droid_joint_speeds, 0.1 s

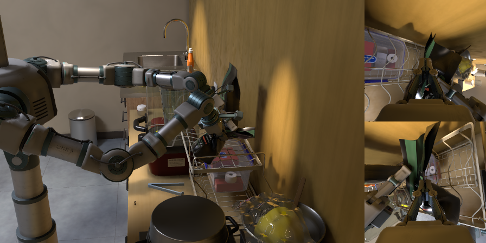R joints 62 6 -30 66 -136 79 48, 705 -31 1175, 46 46 -76, -15 -80 -58, 0. L joints 82 16 -76 58 73 -50 -122, 749 25 1179, 58 -42 -70, 8 -82 56, 0. Torso joints 523. Base. Camera 420 -1236 1770, 10 91 -40, 99 -11 0

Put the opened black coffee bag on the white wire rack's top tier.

[0.00, -0.06, 0.00, -0.27, -0.05, -0.21, -0.17, 1.00, -0.11, -0.11, 0.01, -0.26, -0.03, 0.22, -0.18, 1.00, 0.002, 0.000, 0.000, 0.00]
